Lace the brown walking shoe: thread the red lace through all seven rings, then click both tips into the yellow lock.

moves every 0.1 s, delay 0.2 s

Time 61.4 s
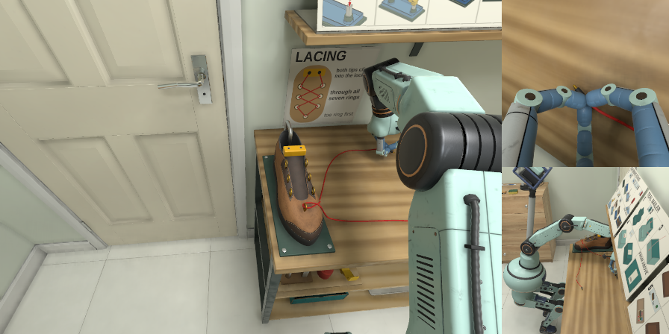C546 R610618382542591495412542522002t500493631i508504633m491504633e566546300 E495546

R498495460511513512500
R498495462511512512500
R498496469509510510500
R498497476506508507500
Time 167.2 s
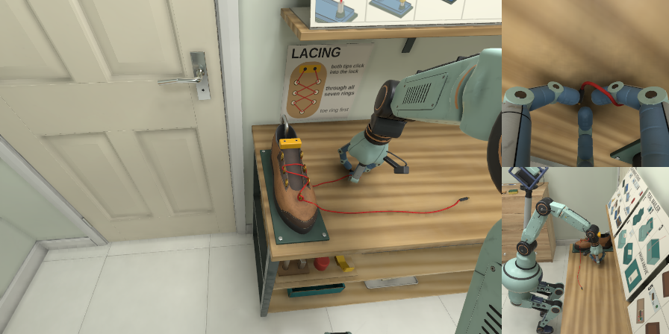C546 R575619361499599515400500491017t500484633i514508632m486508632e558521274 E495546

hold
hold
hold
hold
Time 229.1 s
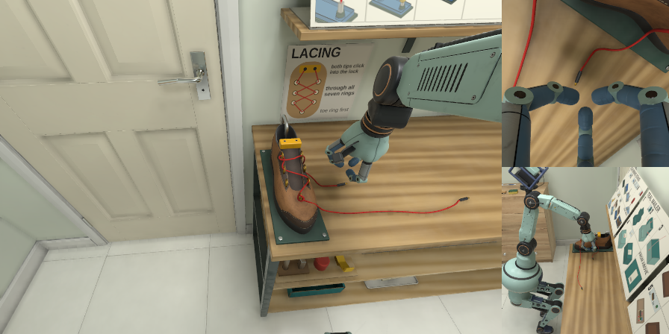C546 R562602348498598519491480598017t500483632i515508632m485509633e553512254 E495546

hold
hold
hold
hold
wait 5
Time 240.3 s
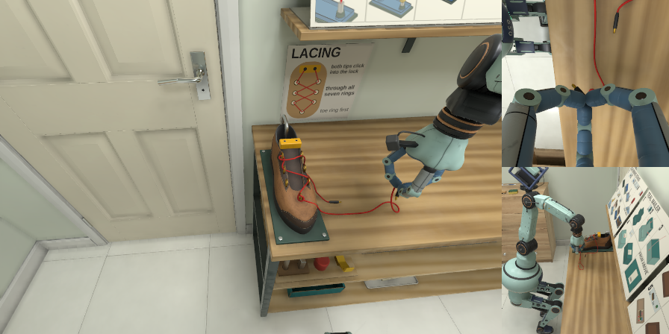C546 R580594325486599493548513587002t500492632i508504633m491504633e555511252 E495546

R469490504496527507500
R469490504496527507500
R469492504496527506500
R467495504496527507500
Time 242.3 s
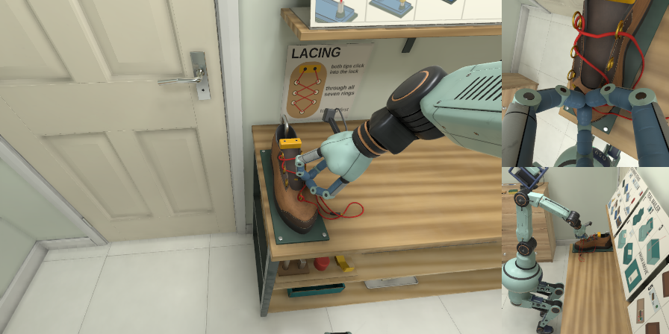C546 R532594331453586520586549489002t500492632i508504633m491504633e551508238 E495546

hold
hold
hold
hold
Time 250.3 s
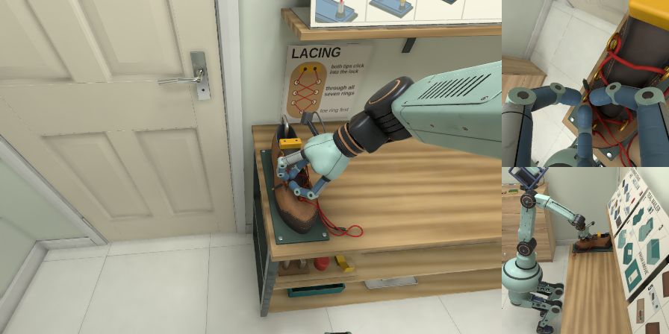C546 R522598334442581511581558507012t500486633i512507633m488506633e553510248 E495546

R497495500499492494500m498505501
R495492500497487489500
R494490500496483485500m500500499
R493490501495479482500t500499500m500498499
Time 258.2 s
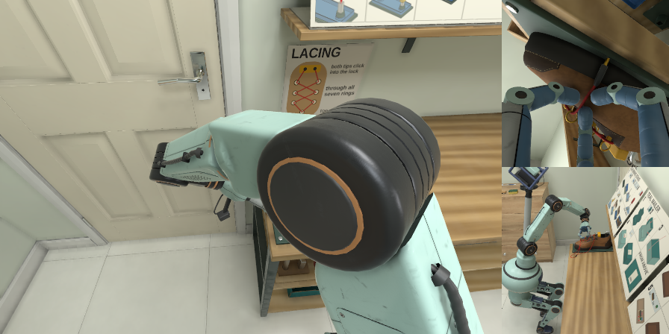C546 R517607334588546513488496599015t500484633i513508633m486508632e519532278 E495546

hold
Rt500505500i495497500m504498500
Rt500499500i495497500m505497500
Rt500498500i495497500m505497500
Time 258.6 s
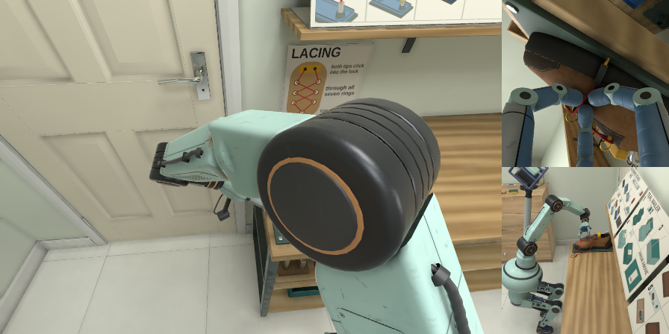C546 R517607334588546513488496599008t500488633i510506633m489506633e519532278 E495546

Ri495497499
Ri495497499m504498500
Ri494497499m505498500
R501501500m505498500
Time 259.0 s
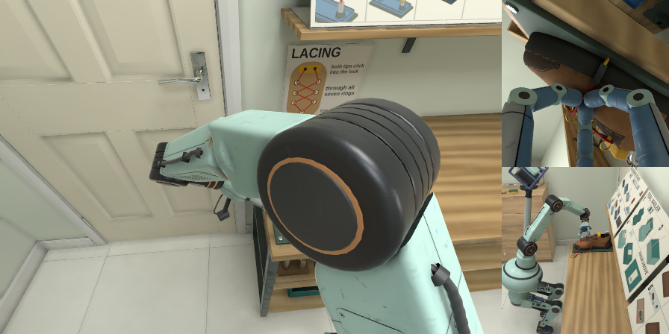C546 R517607334588546513488496599002t500487633i506503634m493504633e519532278 E495546

Rm505497499
Rt500501500i496499498m502500499
Rt500503498i493498495m505498496
Rt500505497i491497493m508497494
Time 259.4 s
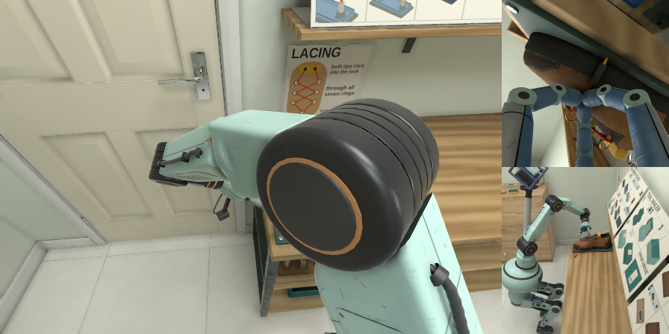C546 R517607334588546513488496599001t500487633i506501635m494502634e519532278 E495546

hold
hold
hold
hold
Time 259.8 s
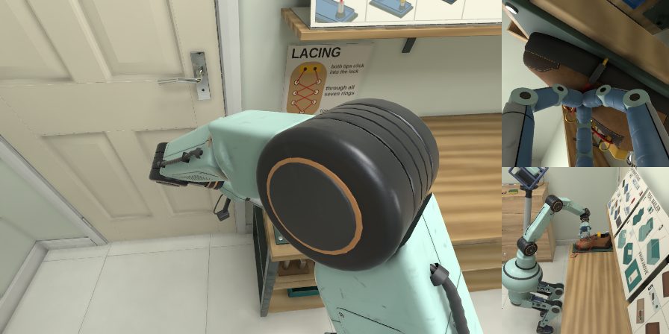C546 R517607334588546513488496599000t500489632i505501634m494502633e519532278 E495546

hold
hold
R498497499
R494493499
R491490499
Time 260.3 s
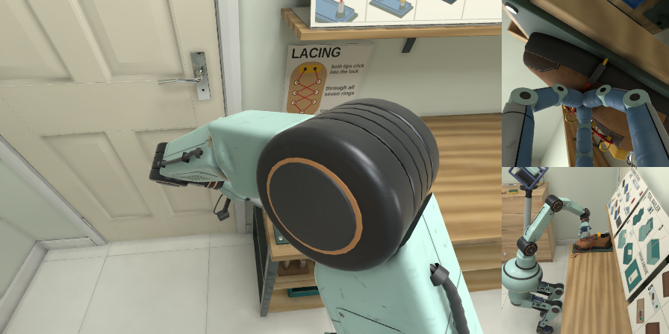C546 R517607334588546513488496599000t500489632i505501634m494502633e519532278 E495546

R489488498i492497495m507498496
R487483498t500501499i494498496m505499497
R486479498
R488481498
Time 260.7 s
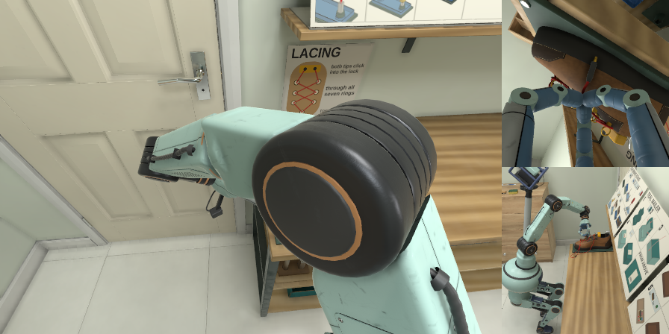C546 R513602333588546513488496599000t500489632i505501634m494502633e518532277 E495546

R492486498500500500500
R496493499
hold
hold
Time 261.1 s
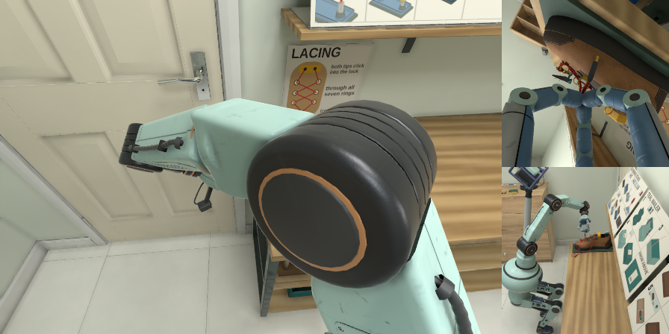C546 R508595332588546513488496599000t500488632i505501634m494502633e517531275 E495546

hold
hold
hold
hold
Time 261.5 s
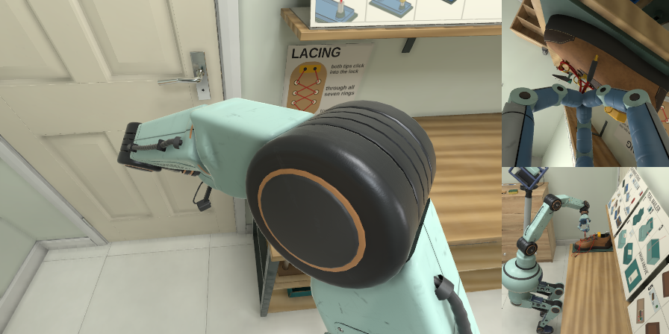C546 R508595332588546513488496599000t500488632i505501634m494502633e517531275 E495546

hold
hold
hold
R500496503500498507500
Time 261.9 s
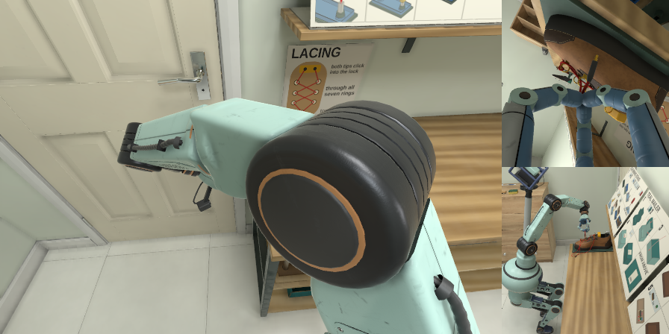C546 R508595332588546513488496599000t500488632i505501634m494502633e517531275 E495546

R500492505499496514500
R501489506499494520500
R501488508499493525500
R502486508498492527500
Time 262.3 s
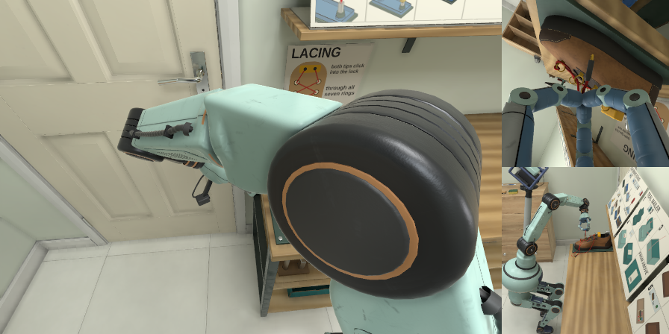C546 R508593334580558516484495599000t500488632i505501634m494502633e520528273 E495546

R502486509498492527500t500502499
R501486509498492527500i493498495m506498496
R502486509498492527500t500503499
R504486509498490526500t500503498i492497494m507498495
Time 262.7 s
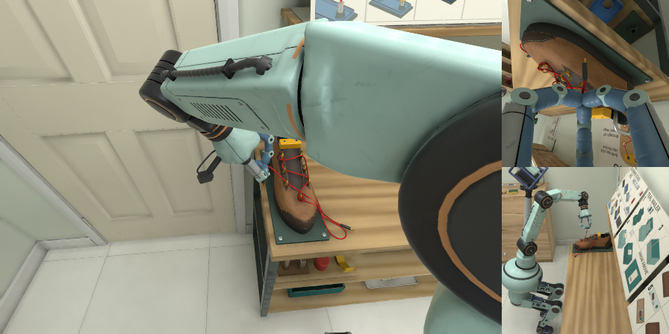C546 R508588338550584521476490597000t500488632i505501634m494502633e535518265 E495546

R507484509498488525500
R514481509497485521500t500503498i491497494
R522479508497481516500
R531480507498476507500i492497495m507498496
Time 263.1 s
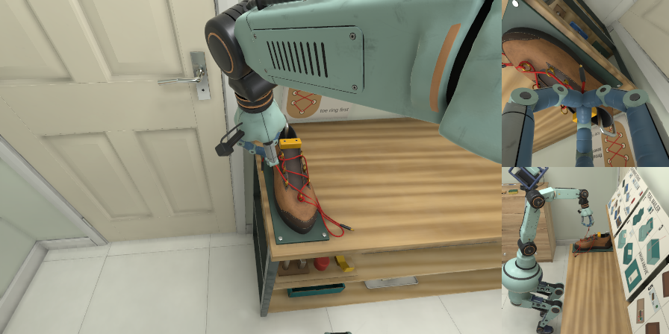C546 R509582342512597522466483592000t500489632i505501634m494502633e547512255 E495546

R539483504499473498500t500502499i493498495m506498496
R545493503500473495500i492497495m507498496
R550504503501475495500t500503498i492497494m508498495
R553513502501476495500i491497494
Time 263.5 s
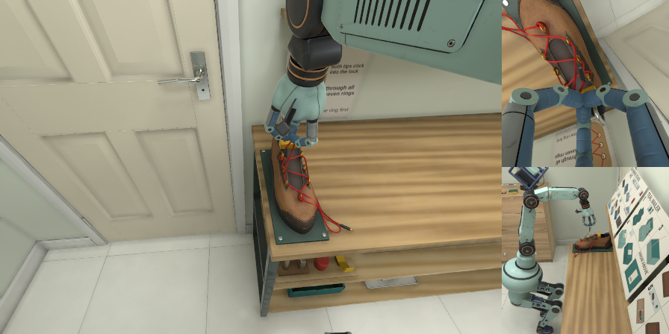C546 R523574345497598520437483576000t500489632i505501634m494501633e552510249 E495546

R552519501501478495500
R551523502501479496500i493498494
R552523502501480496500
R552523502501482496500
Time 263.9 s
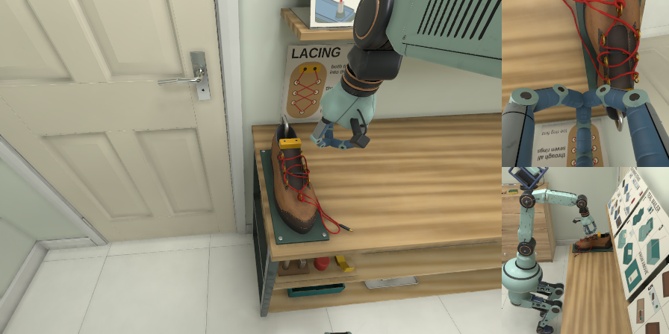C546 R546580346495598521414486549000t500489632i505501634m494501633e553509246 E495546

R552523502500483496500t500501500i495499496m506499497
R551522503499485496500i496499497m504499498
R552523503499487495500
R552523503499487495500m504499497
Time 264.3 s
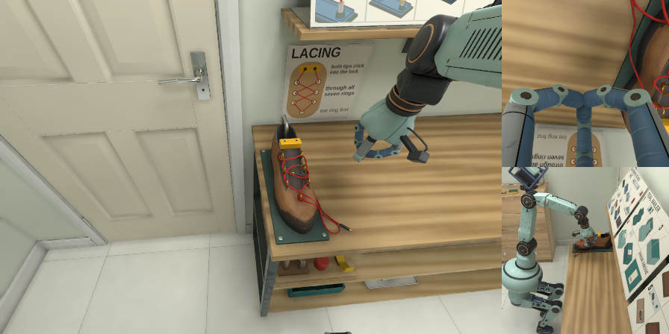C546 R569590347494598520404489525000t500489632i506501634m494502633e553510250 E495546

R551522503499487495500
R551522503498487495500i496499496m503499497
R549523503498488496500
R539525502499489497500
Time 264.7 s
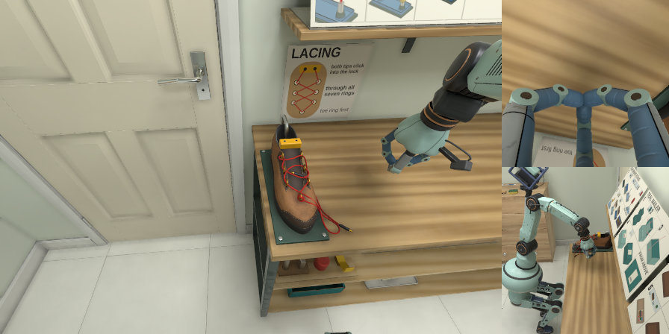C546 R591600348496598517400495506000t500489632i506501634m494502633e558514259 E495546

R525526501500492497500
R505524500500496497500
R489522499i497499498
R480520498
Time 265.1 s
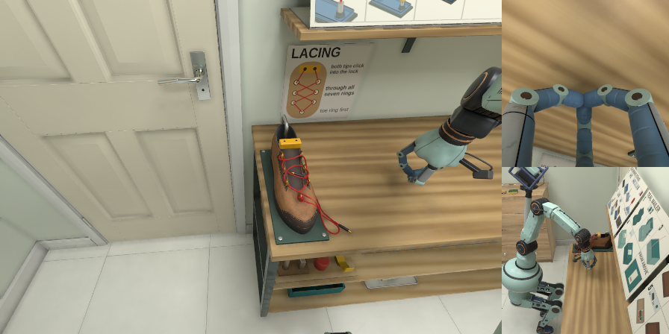C546 R606610348498599515400499491000t500489632i506501633m494502633e565518268 E495546

R478516498500500500500m503499498
R481511498i497499497
R487506499
R494502500
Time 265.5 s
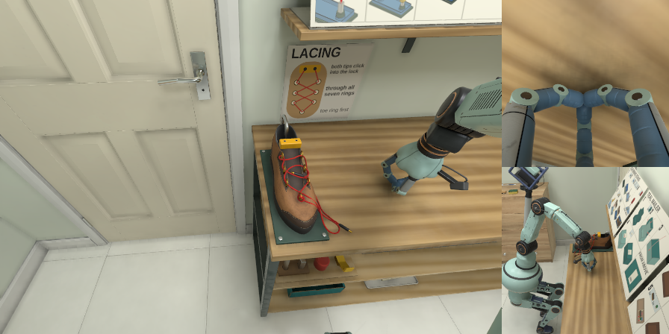C546 R598618348498599515400500491000t500489632i506502633m494502633e563518268 E495546

hold
R500500500m502499498
hold
hold
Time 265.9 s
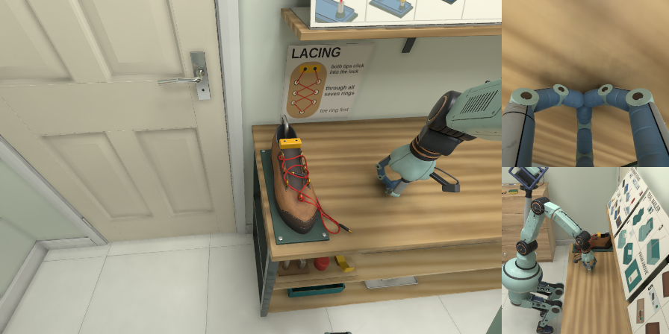C546 R595619348498599515400500491000t500490632i507502633m494502633e562518268 E495546

hold
hold
hold
hold
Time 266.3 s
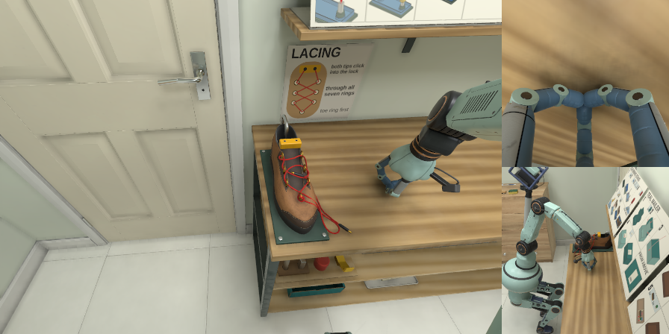C546 R595619348498599515400500491000t500490632i506502633m493502632e562518268 E495546

Rt500499500i500500498m500500499
Rt500497501i505503500m495503500
Rt500494501i510506500m490505500
Rm491505501
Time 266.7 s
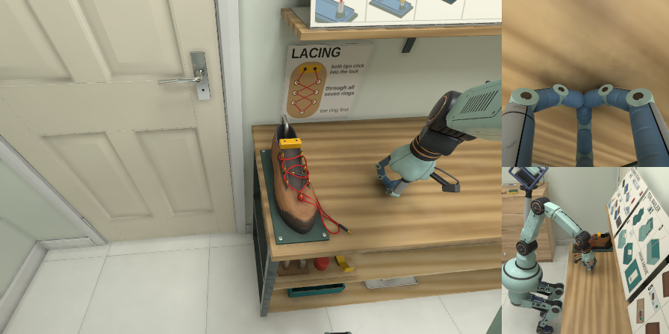C546 R595619348498599515400500491001t500489632i507502632m493502632e562518268 E495546

hold
Ri502502500m498502500
Rm500501500
hold
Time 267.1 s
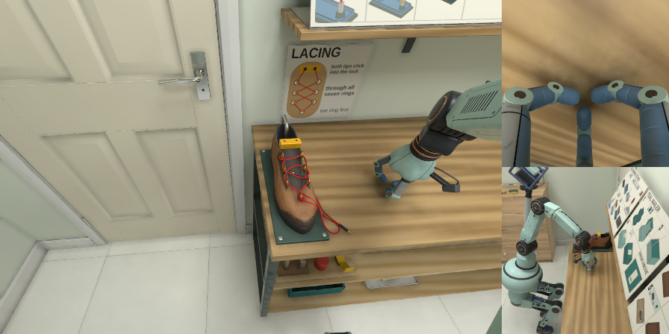C546 R595619348498599515400500491018t500484633i516507633m484507633e562518268 E495546

Ri499500500
Rm501500500
hold
Ri499500500m501500500
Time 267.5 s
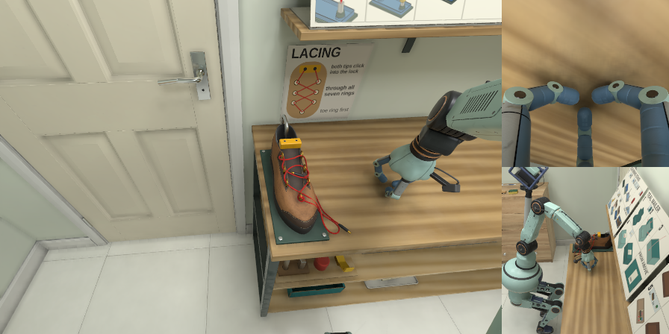C546 R595619348498599515400500491018t500483633i516508632m484508633e562518268 E495546

hold
hold
hold
hold
hold
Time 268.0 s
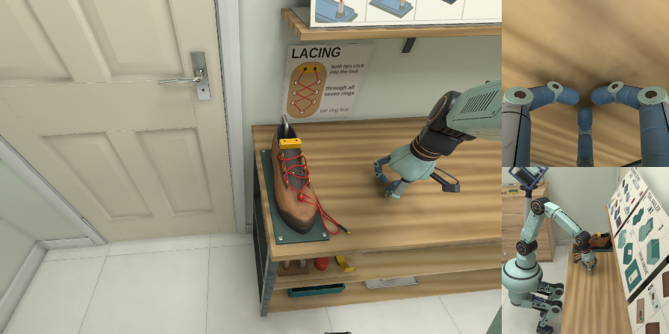C546 R595619348498599515400500491017t500483633i515508632m485508632e562518268 E495546

hold
hold
hold
hold
hold
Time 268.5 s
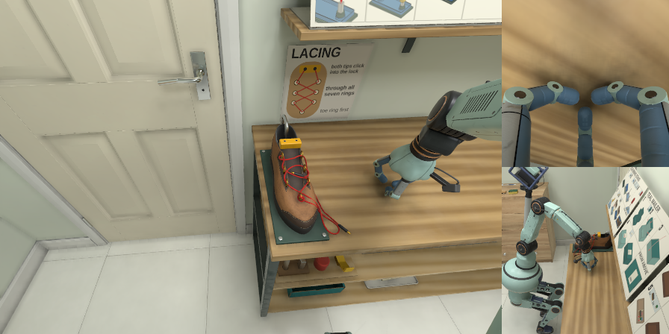C546 R595619348498599515400500491017t500483633i515508632m485508632e562518268 E495546

hold
hold
hold
hold
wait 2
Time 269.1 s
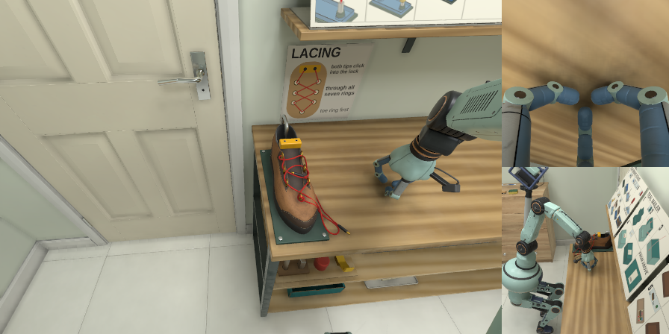C546 R595619348498599515400500491017t500483633i515508632m485508632e562518268 E495546

hold
hold
hold
hold
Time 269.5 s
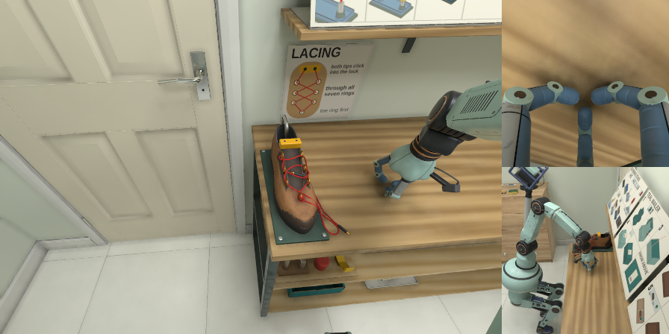C546 R595619348498599515400500491017t500483633i515508632m485508632e562518268 E495546

hold
hold
hold
hold
hold
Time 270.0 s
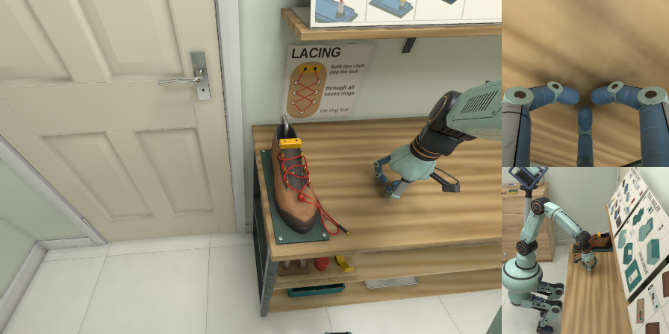C546 R595619348498599515400500491017t500483633i515508632m485508632e562518268 E495546

hold
hold
hold
hold
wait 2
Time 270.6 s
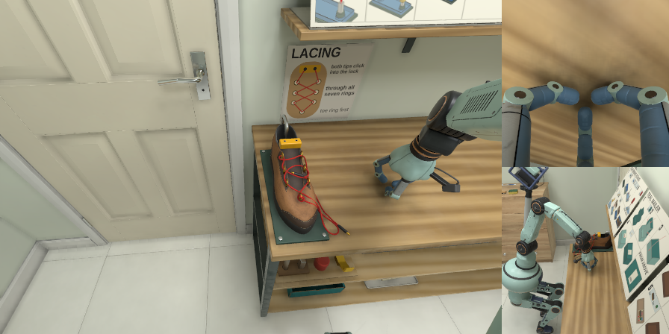C546 R595619348498599515400500491017t500483633i515508632m485508632e562518268 E495546

hold
hold
hold
hold
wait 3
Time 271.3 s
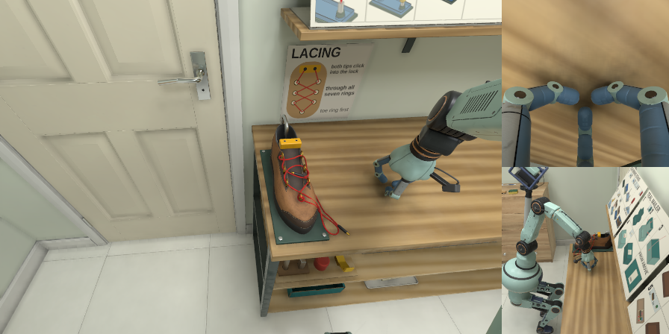C546 R595619348498599515400500491017t500483633i515508632m485508632e562518268 E495546

hold
hold
hold
hold
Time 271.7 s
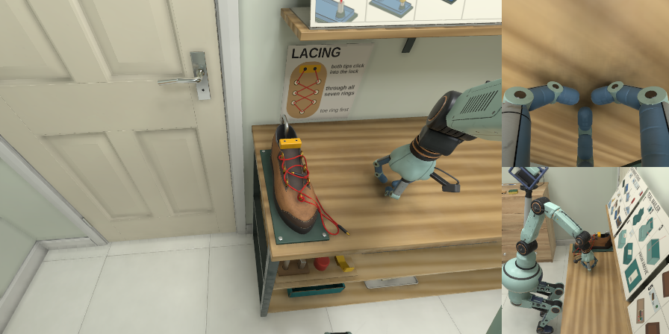C546 R595619348498599515400500491017t500483633i515508632m485508632e562518268 E495546

hold
hold
hold
hold
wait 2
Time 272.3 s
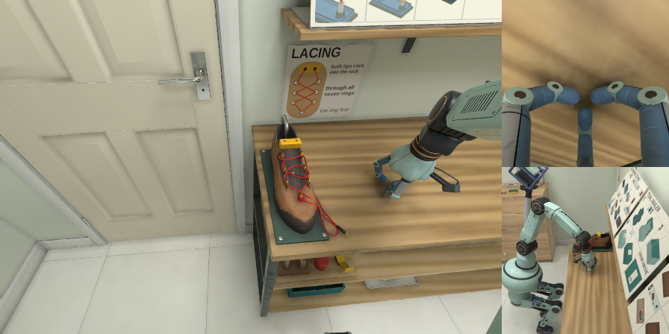C546 R595619348498599515400500491017t500483633i515508632m485508632e562518268 E495546

hold
hold
hold
hold
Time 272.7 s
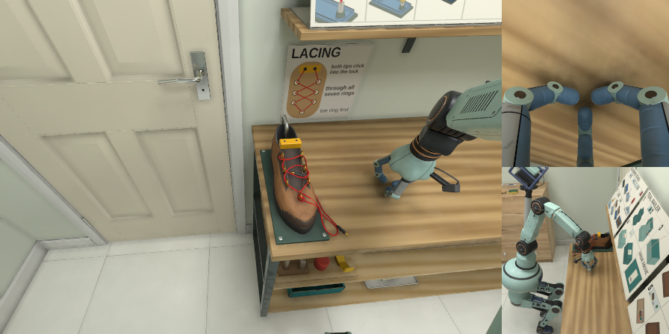C546 R595619348498599515400500491017t500483633i515508632m485508632e562518268 E495546

hold
hold
hold
hold
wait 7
